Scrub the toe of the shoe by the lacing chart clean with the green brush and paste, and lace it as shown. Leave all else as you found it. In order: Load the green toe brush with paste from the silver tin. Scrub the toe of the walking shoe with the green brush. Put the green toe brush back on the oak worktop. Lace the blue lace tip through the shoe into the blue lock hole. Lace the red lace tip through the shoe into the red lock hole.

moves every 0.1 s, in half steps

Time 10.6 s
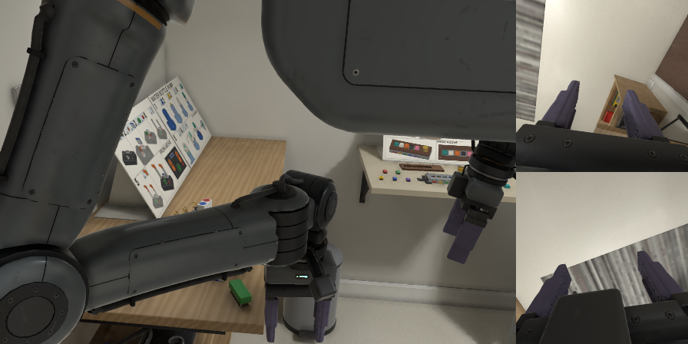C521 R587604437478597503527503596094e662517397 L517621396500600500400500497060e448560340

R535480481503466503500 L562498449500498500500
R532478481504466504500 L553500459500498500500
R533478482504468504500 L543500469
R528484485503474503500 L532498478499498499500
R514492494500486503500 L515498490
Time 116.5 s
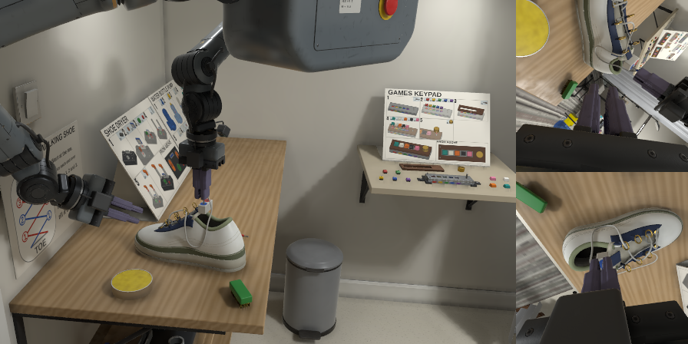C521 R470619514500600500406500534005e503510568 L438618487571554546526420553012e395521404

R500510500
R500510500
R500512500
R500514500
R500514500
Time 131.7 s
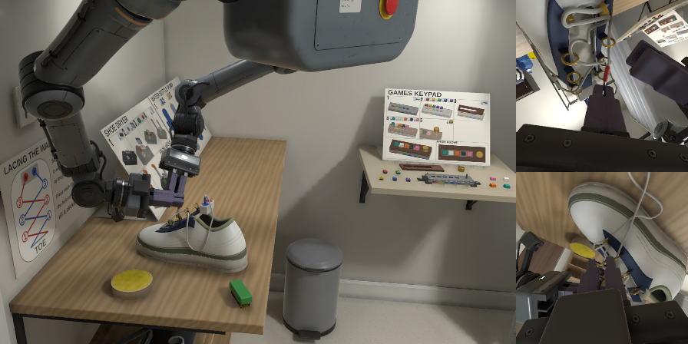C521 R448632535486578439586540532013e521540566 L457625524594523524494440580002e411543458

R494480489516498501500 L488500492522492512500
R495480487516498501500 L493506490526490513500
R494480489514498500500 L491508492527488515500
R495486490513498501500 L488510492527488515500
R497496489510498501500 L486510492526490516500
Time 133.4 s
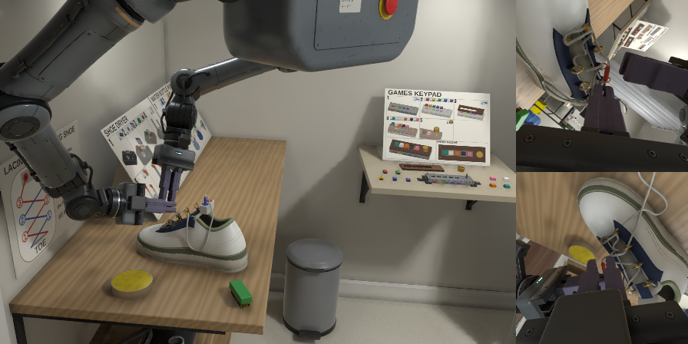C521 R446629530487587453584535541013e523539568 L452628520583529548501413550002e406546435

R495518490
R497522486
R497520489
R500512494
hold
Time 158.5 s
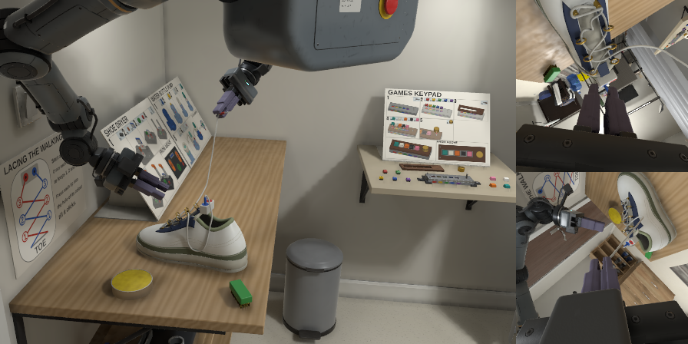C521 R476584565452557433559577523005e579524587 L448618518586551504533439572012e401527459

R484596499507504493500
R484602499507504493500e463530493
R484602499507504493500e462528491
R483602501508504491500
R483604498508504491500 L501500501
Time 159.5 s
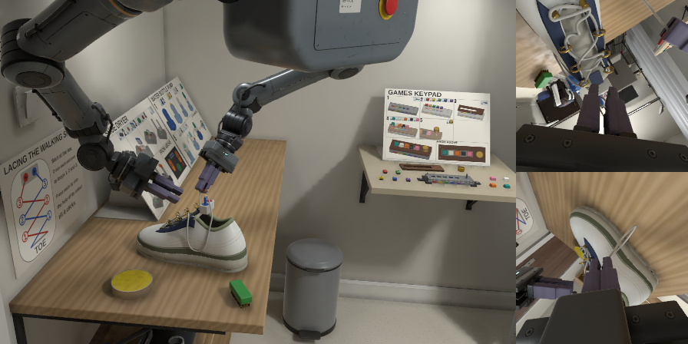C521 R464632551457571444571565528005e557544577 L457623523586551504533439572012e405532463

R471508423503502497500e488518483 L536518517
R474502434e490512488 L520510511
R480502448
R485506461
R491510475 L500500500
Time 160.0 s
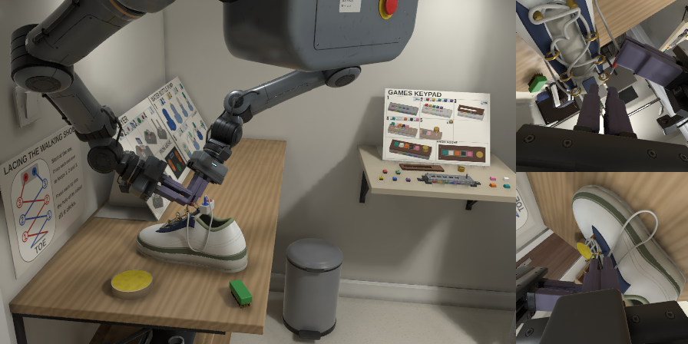C521 R458634536458572445572564528005e554548573 L461625524586551504533439572012e408534465

R497508489
hold
hold
hold
R501498499500498500500 L504502498
R503498497 L507502498
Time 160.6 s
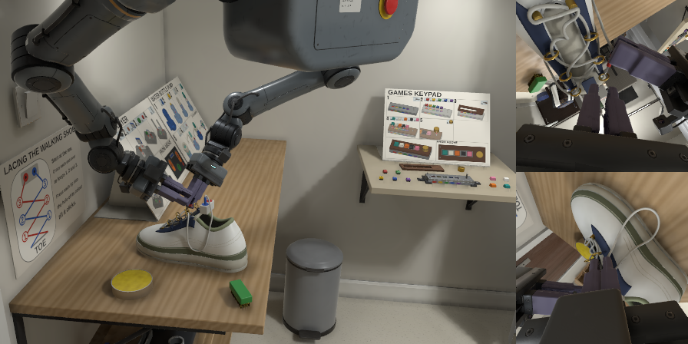C521 R458635535458572445572564528005e553549572 L461625525586551504533439572012e408534465

R505498494496500496500 L510502498
R507500493491502492500 L511502497
R505500491490502490500 L511502497
R507500490488504489500 L510502498
R510500490487504488500 L510504498
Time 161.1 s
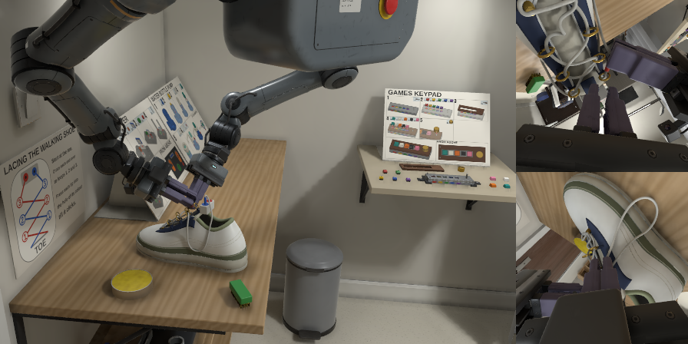C521 R460634533461571441576561523005e552549571 L464625524586551504533439572012e408535464

R510498493488504489500 L510504498
R507498493488504492500 L510504498
R505498494488502492500 L508504500
R504498493491502492500 L510506498
R500498497496502493500 L510506498
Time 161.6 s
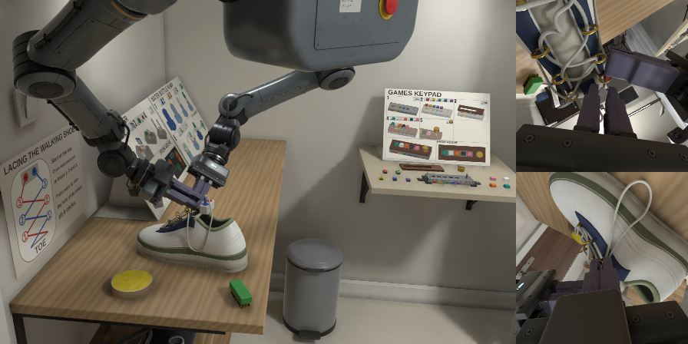C521 R462634531466567434582555513005e550550571 L467627524586551504533439572012e409536464

L508504500
L506502500500500500495
hold
hold
L500500500
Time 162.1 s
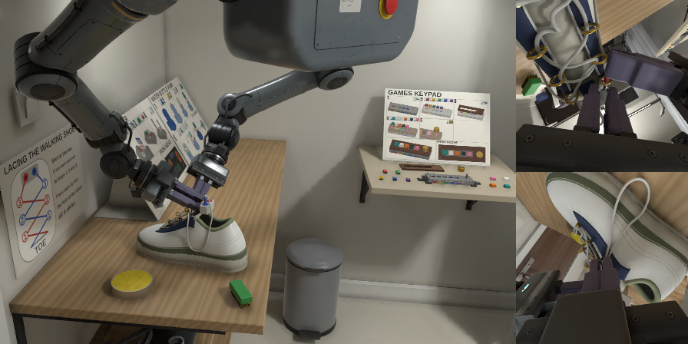C521 R462634531467567434583554513005e549550570 L468627523586551504533439572012e409537464

hold
L500500500499500499497
hold
L500500500500500500500
R500500500499500501510
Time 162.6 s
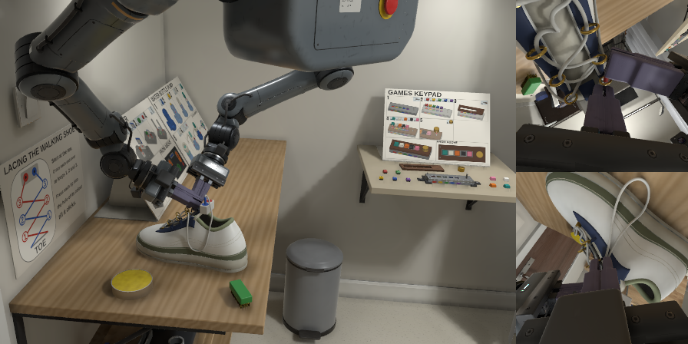C521 R462634531467567434583554513005e549550570 L468627524586551504532439572002e409537464

R500500500499500501508
R501500501500500500500
hold
hold
hold
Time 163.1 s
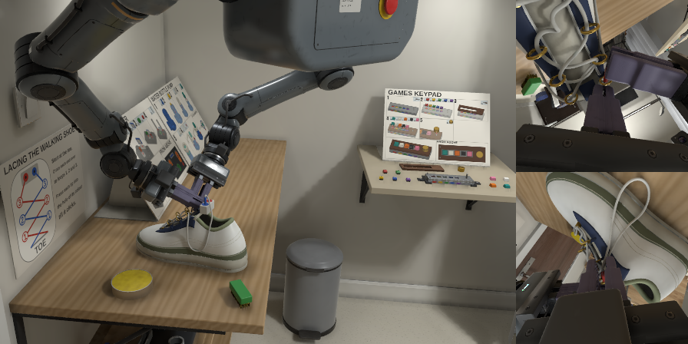C521 R462634531467567433583554512013e549550570 L468627523586551504532439572002e409537464

hold
R503494506
R507486513
R509482517 L501498499493500496500
R508484515 L503494497487500490500
R505492510 L503490497483500486500
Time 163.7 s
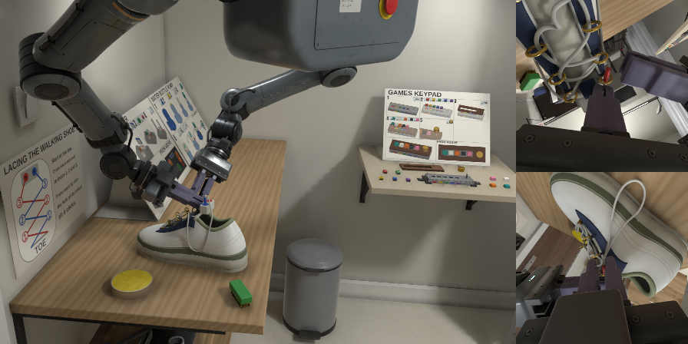C521 R464631534467567433583554512013e552548572 L468627523588548502530442575002e411537466

L501488496477498484500
L501484496471498478500
L500480497470498474500
L499480501472498477500
L499484501477498481500
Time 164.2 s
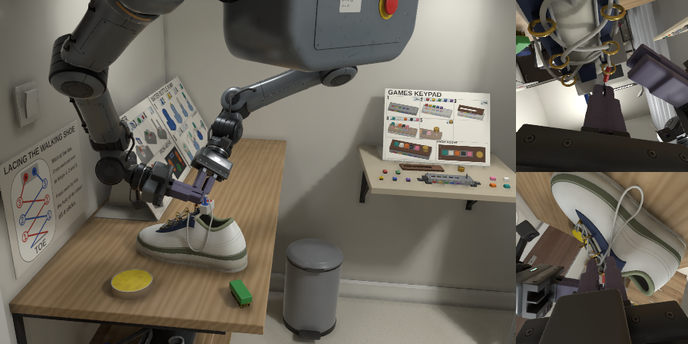C521 R464630535467567433583554512013e552548573 L469622523596528494518458589002e421538477

L500490500487500488500
hold
L500500500500500500500
hold
hold
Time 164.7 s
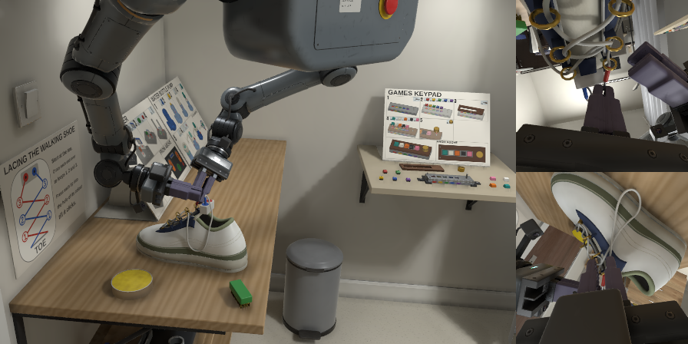C521 R464630535467567433583554512013e552548573 L468621523597523493516462591002e424539480

hold
R500496503505492513503 L500494500
R500494508506486525500 L500490500
R500494511507482534500 L500488500
R502494513510478539500 L501486499
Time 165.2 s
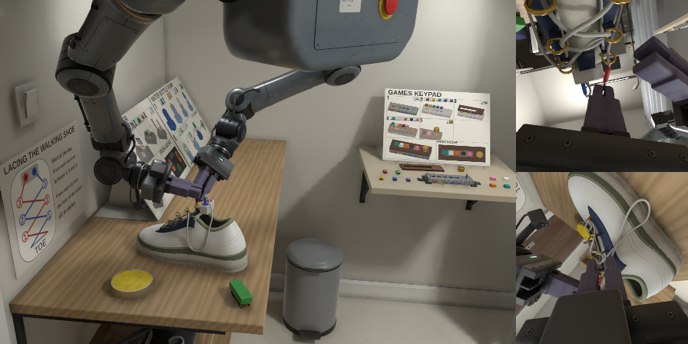C521 R464629536461563432568569524016e554547573 L469619523597523493516462591002e422538479

R502492513511476541500 L501484499
R499490510511476541500 L500484497
R499492510510478539500 L496482496504502501500
R500492508508478541500e505490510 L491484497509506503500
R499490507508478541500 L491490497517510505500
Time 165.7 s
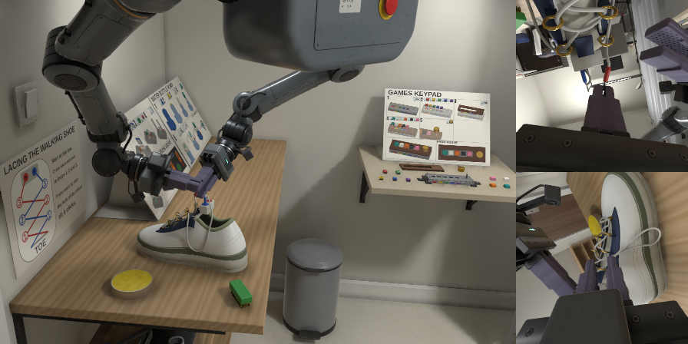C521 R464627539454552428530585543016e557545576 L468614522596525491519458589002e417535476

R500488508511478541500 L493496499524516509500
R502490504511478541500 L493500499527518509500
R502490504510476539500 L496502499529518510500
R500488503510476539500 L497504497529518510500
R497488500510478542500 L491504497529518510500
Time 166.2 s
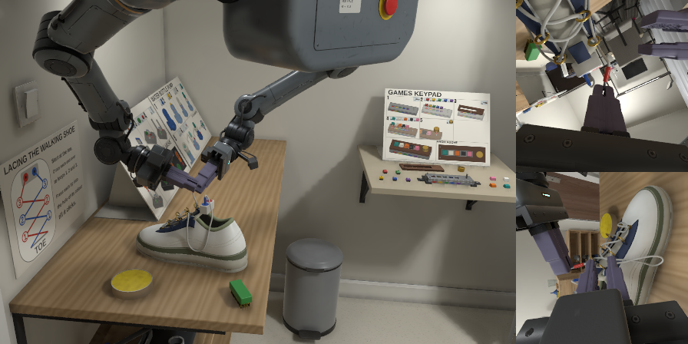C521 R464624540452541422485583553016e555543577 L466615521591537483538439570002e414529478

R500488500508478541500 L494504497529518510500
R501488499510478539500 L494504497529520510500
R500488497511476541500 L491506497529520510500
R500488497511476541500 L493506496529518510500
R498486496510478539500 L493504496529518510500
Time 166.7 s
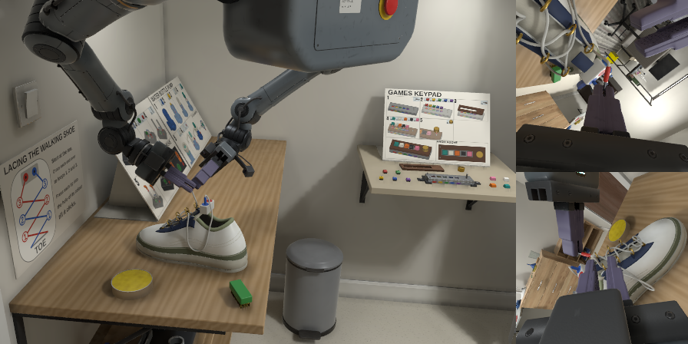C521 R464620540456530415443564552016e549541578 L464616520583551480555428542002e410523478

R500486494510478539500 L493504496529518510500
R501486496510476539500 L496504499530518509500
R500486494510476539500 L494504497527518509500
R500486492510478539500 L493504496529518510500
R500488492510478542500 L494504497529518510500
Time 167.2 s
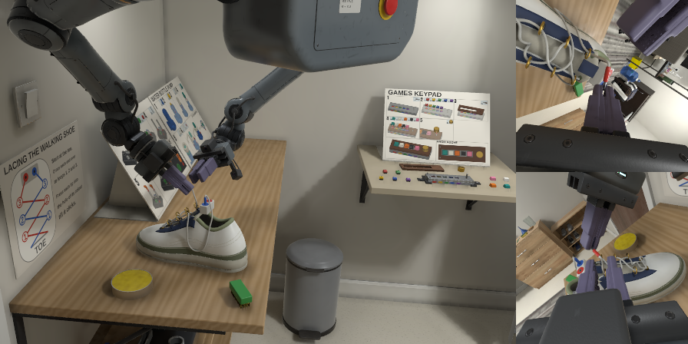C521 R464616538465523409414531541016e542537579 L463617520574565482567426511002e406517476

R500492492508478541500 L493506496529518510500
R500492492510478539500 L494506497529518510500
R498492490509480534500 L494504497529518510500
R498494487506486525500 L494504497530518509500
R494498475503492514500 L493504496527518509500
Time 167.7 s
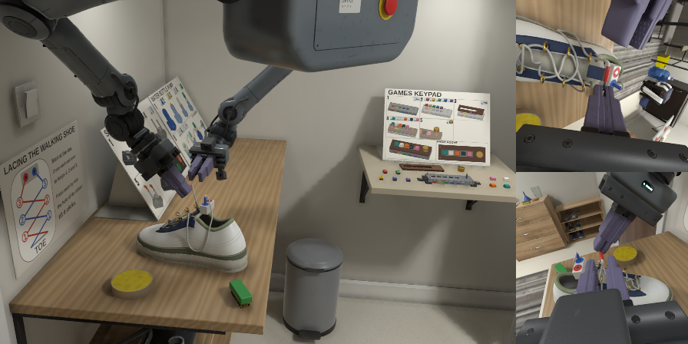C521 R464614535474521406403500526016e535535578 L461619519565575489573435479002e402512473

R492500465 L496504496524516509500
R494500475 L496502499517510505500
hold
hold
hold
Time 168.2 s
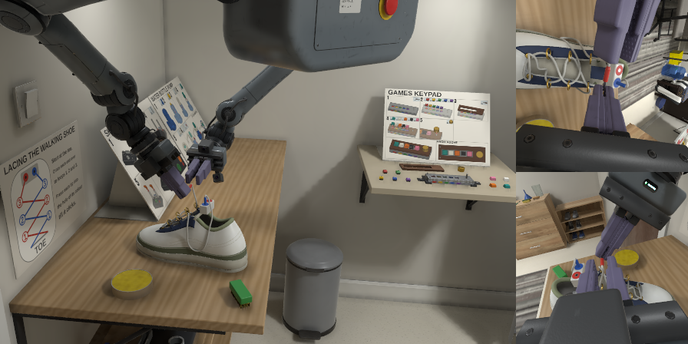C521 R463614531475521405403499525016e534535577 L460619519562578493573440468002e400510471

hold
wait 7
R498502487499502499497
R495504476499502499497
R495506470 L501500499
R492504476
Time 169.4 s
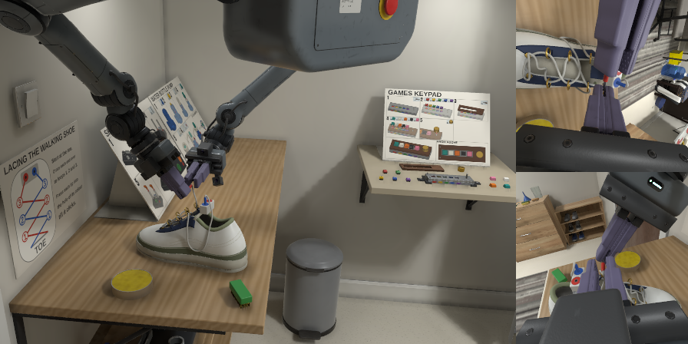C521 R462615526474520405403500526013e535537576 L460619518562578493573440468002e400510471

R495502487
hold
hold
R500500500500500500487
hold
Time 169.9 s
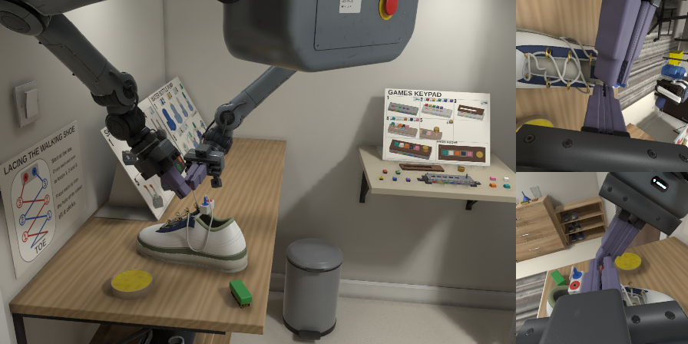C521 R461616525474520405403500526006e534537576 L460619518562578493573440468002e400510471

R500500500
hold
L500500500500500500510
hold
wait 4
L497498500
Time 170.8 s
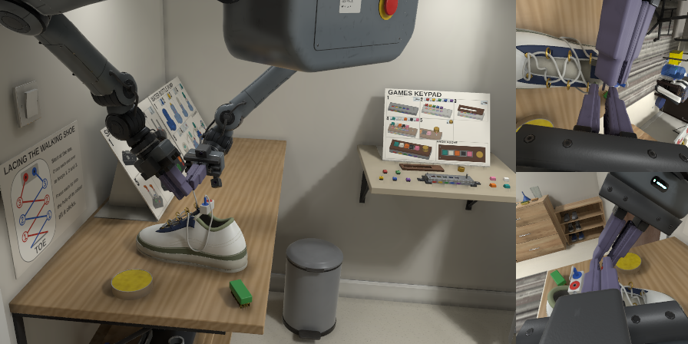C521 R461616525474520405404500526005e534537576 L460619518562578493573440468012e400510471

L487490499499500499500
R500498500 L477482495497496497500
R500488500504500498500 L477488489491488489500
R500474500508500497500 L485500486487482482500
R502460504511500497500 L491510483484478479500
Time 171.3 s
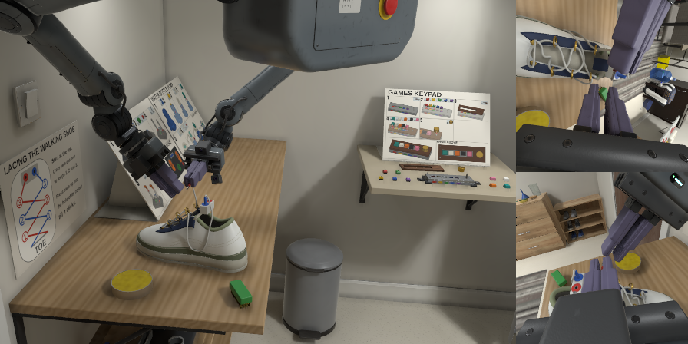C521 R461613525474523406404500526005e536535579 L456617516568573494570432478012e398511466

R503448508515502495500e531448540 L491514480484478476500
R509438517520502494500e535434544 L489518479484478476500
R514432526522500494500e538426541 L491518480484476476500
R520434538524500492500 L491516480482476478500
R523436546524500492500 L488514478482478478500
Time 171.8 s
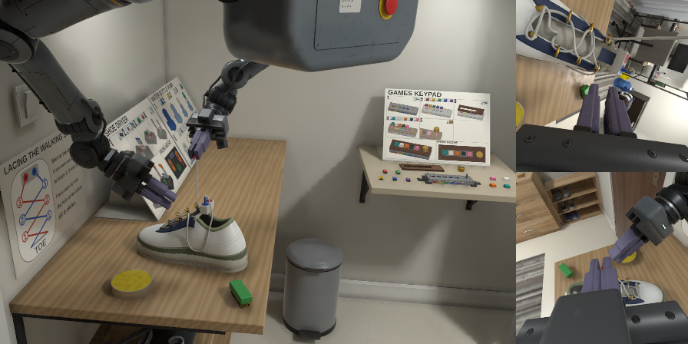C521 R464596531475543413404500528005e546517590 L453621511583556500555417505012e398521458

R526438549524500492500 L488512478484476479500
R524440550524500492500 L487510476485474481500
R524440550522500491500 L482510469488472483500
R524440547522500491500 L478508468491468489500
R523444543521500492500 L475504465491466492500
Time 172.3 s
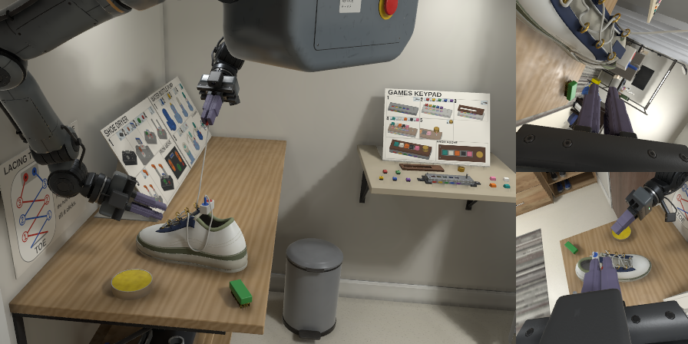C521 R471579545478563426404501529005e556498595 L449624504589542517537411528012e397529443

R520452538520500494500e520446505 L473502464490466490500
R515462531515500495500e514456502 L475498465490466490500
R511472524511500497500e510466501 L479492464490468493500
R506486511506500497500 L480486462490472505500
L482482461489474514500
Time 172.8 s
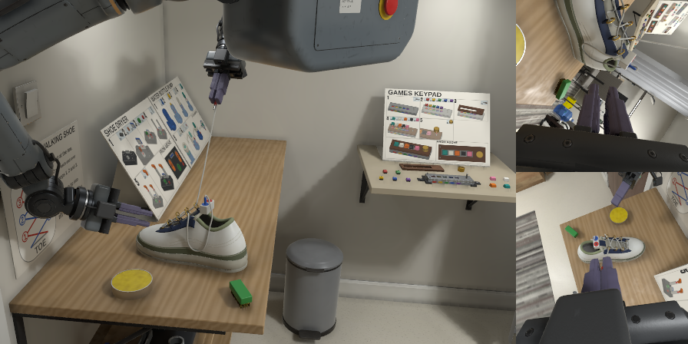C521 R475570552480573435405501530005e560488595 L442623493582541539522413545012e395528419

L485476461489478517500
L491476466491484519500
R499500501 L495484482495492511500
hold
L501500501500500500500
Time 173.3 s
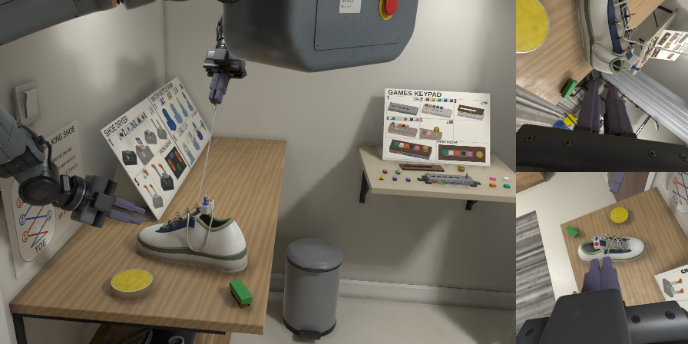C521 R475570552481573434405501530005e560488595 L440618487571553546526420554012e395520404

hold
L500500500
hold
R500502500501498501500
R503512500511486502500
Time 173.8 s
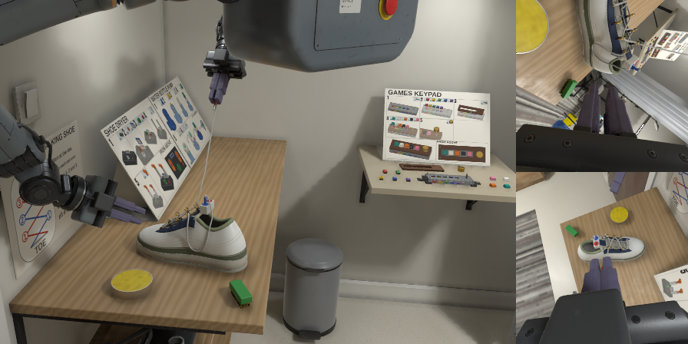C521 R475570552481573435404501529005e560488595 L440618487571553546526420554012e395520404

R504522498521474504500
R506530497530464506500
R507534496534456507500
R507538496537452507500
R506538497540452507500
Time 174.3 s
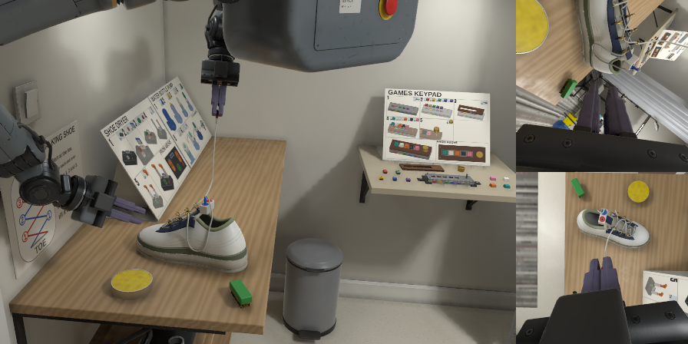C521 R477580551498590457401491487005e546482593 L440618487571553546526420554012e395520404

R507538496540452510500
R507538496537452510500e444478480
R507538493529448508500e443484479
R504536493520444508500e451494482
R504538490512442508500e460500484
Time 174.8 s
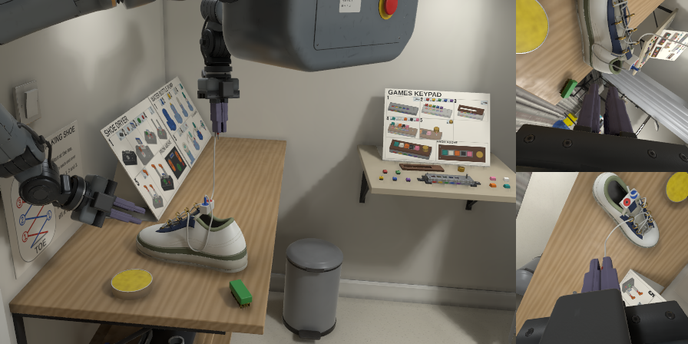C521 R478590549504599483421492439005e531478588 L440618487571553546526420554012e395520405

R504536490509440508500
R504536490507438507500e473518491
R504536490507438507500e479530494
R502536489507440507500e476524491
R504536487507440507500e483534495
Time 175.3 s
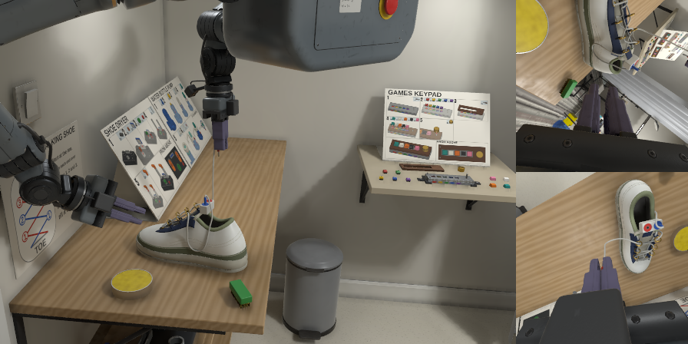C521 R479600546504600493470494405005e523482585 L440618487571553546526420554012e395520405

R501534487509438508500e497552503
R502534486507438507500e493540499
R502534480506440505500e486532495
R499532475506440505500e486534492
R499532466503438503500
